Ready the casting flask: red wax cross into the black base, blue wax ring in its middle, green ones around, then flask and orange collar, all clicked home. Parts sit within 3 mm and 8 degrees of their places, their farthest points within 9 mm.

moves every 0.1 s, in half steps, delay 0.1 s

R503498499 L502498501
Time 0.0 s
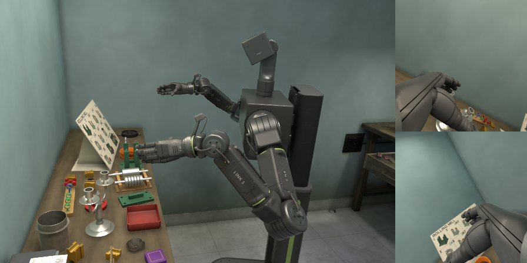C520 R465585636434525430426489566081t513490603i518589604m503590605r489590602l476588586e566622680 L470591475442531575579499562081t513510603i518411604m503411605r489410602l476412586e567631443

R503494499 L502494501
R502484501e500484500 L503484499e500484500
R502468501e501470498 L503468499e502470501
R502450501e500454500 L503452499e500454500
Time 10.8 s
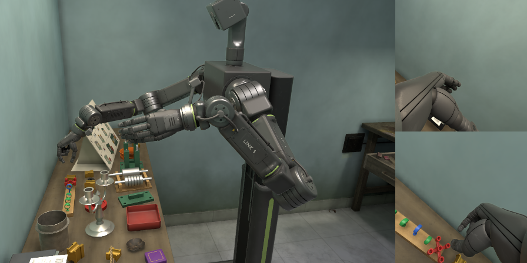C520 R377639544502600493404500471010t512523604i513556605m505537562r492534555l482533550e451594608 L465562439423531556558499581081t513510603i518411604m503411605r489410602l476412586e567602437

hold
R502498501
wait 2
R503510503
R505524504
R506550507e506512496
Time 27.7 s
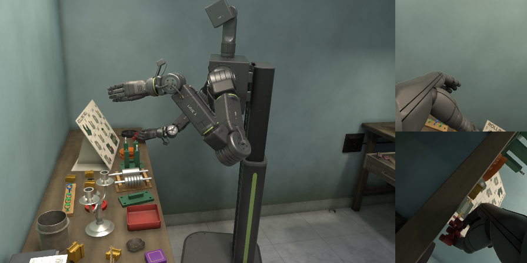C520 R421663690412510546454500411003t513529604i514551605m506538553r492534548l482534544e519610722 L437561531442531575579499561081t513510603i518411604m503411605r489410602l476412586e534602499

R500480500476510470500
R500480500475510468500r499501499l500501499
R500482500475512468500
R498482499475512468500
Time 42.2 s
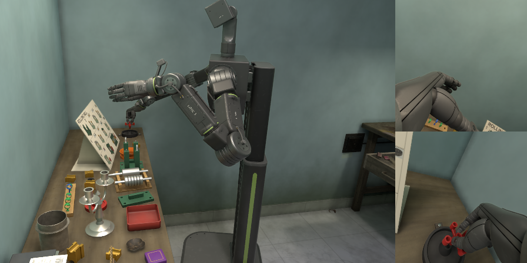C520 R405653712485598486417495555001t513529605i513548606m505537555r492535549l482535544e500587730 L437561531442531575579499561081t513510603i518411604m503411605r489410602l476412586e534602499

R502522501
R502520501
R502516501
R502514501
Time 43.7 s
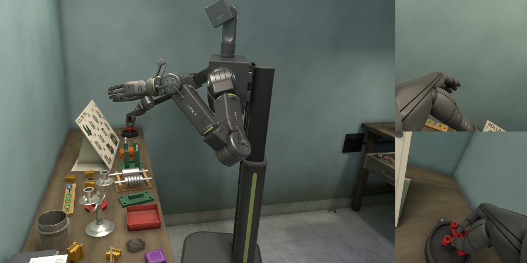C520 R405659713485598486417495555004t513527605i513550606m505537555r492535548l481535545e499590728 L437562531442531575579499561081t513510603i518411604m503411605r489410602l476412586e534602499

R506482502t500495500i499506500m500500501r500500501e500486506
Rm500500502r500500503l500500501
Rt500498500m500498504l501498503
Rm500498504r500500503
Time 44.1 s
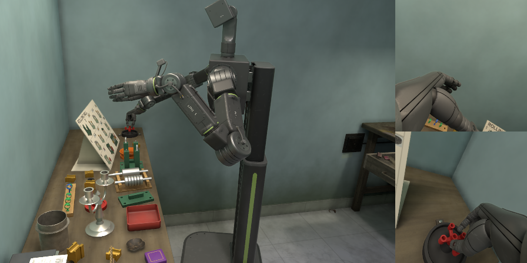C520 R406656713485598486417495555011t513522605i513555606m505537556r492535550l481535545e499588729 L437561531442531575579499561081t513510603i518411604m503411605r489410602l476412586e534602500

Rm500499503l500500502
Rm500500502r500500502l500500501
Rt500504500i501494500m500501503r500499503l500500502
Rt500506500i501492500l501499502
R501498498i501492500
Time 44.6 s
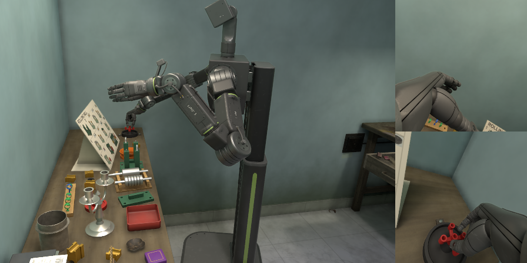C520 R406656713485598486417495555009t513523605i513555606m505535561r492535554l482533548e499588729 L437561531442531575579499561081t513510603i518411604m503411605r489410602l476412586e534602500

Rt500505500i501492499
Rt500505500i501493499
Rt500505500
Rt499505500
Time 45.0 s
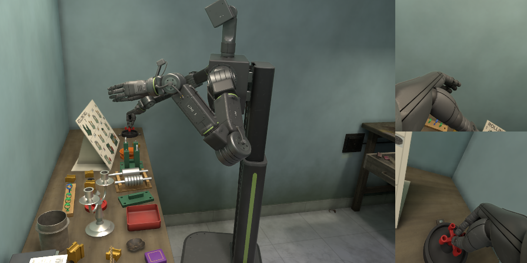C520 R405656713485598486417495555000t513531605i514544606m505536562r492534555l482533550e499588729 L437561531442531575579499561081t513510603i518411604m503411605r489410602l476412586e534602500

R502502501t500505500
R502506501t500506498i501494498m500500499
R502510501t501510496i502489496m500500497r500500497l500500498
R502512501t501505498i501494498
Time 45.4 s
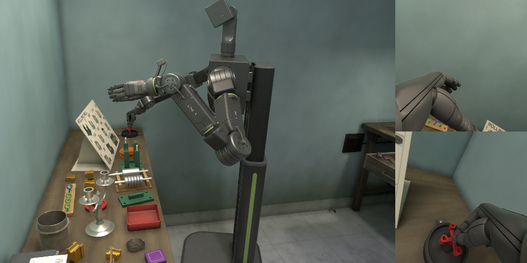C520 R405657713485598486417495555000t513534605i514544606m505536562r492534555l482533550e499588729 L437561531442531575579499561081t513510603i518411604m503411605r489410602l476412586e534602500

R502516501t501509497i501491497m500500497
R502518501i501490496m500500497r500500498l501500498
R502522501r500500498
R504526502m500500497r500500498l501501498
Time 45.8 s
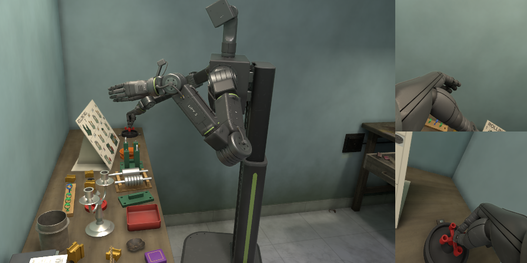C520 R405657713484598486417494555000t513534605i515542605m505536558r492534552l482533548e499588728 L438561530442531575579499561081t513510603i518411604m503411605r489410602l476412586e534601500

Rr500500498l500500498
R502526501m500500497r500500498l500500498
hold
Rm500501498r499501498l500501499
hold
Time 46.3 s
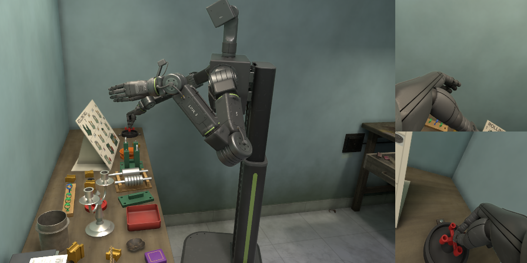C520 R405657713484598487417494555000t513534605i515542605m505537553r492534549l482533544e499589728 L438561530442531575579499561081t513510603i518411604m503411605r489410602l476412586e534601500

R502520501
R502498501t501503498i500497498m500500502r500500501l500500501
R500474494499498497500t500492500i498509501m500499506r500500503l501498502
R498456464504492502500t500485500i498517500m500499507r500499506l500499504
R499444430511486505500t500485500i498517500m500499506
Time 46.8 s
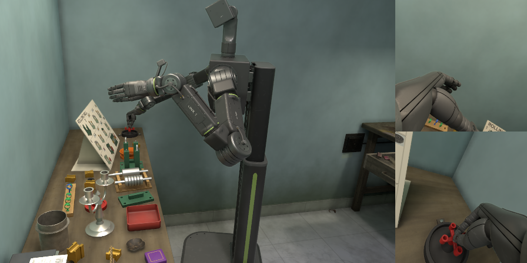C520 R405655712485598486416495554000t513531604i514546605m505536557r492535550l482533545e499588729 L437562531442531575579499561081t513510603i518411604m503411605r489410602l476412586e534602499

R501446400518478510500t500490500m500500504r500499504
R498452386522470514500r500500502l500500501e476504484
R495460383525466517500l500500501e472508479
R496466381525466519500l501500501e470512474
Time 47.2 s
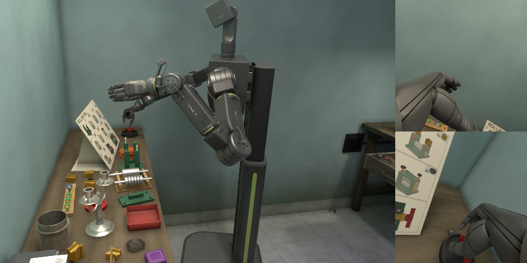C520 R404647698481598493411486543017t513519604i512560605m505536562r492534555l482533548e497588728 L437561531442531575579499561081t513510603i518411604m503411605r489410602l476412586e534602500

R496468381522466520500l501500501e469516470
R498468380521466522500l500500501e469518465
R498468380520466524500e468518463
R499466383520466524500
